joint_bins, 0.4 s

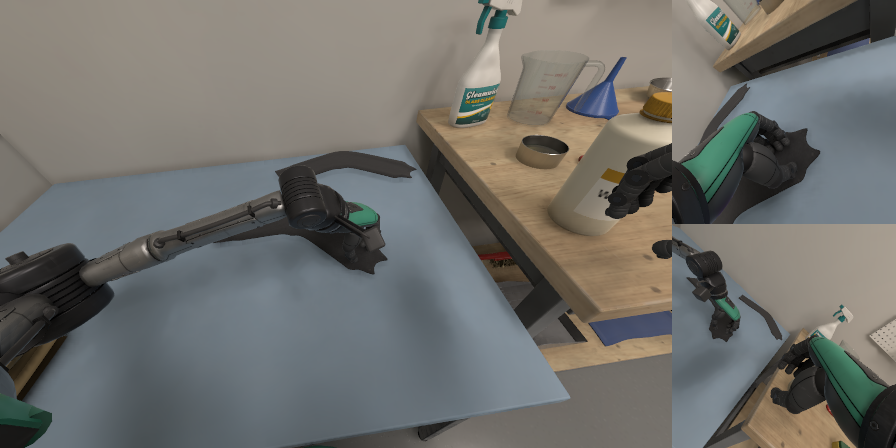R joints 110 99 -72 141 100 -55 12, 411 -214 1032, 22 15 -96, 79 55 26, 30, tips 15 24 124, 21 69 125, 4 69 125, -13 70 122, -28 72 109. L joints 63 46 -60 120 45 -72 37, 500 71 816, 0 0 -100, -88 48 0, 26, tips 15 -26 124, 21 -68 125, 5 -67 125, -13 -68 121, -28 -71 109. Torso joints 172. Base. Head 14 33. Camera 180 21 1217, 68 20 -71, 24 -97 -5

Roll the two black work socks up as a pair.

128 128 128 128 128 128 128 80 128 128 128 128 128 128 128 128 128 128 128 128 128 128 128 134 127 132 128 137 121 125 99 128 133 128 129 124 128 127 122 127 127 124 128 128 125 128 128 128 128 128 128 128
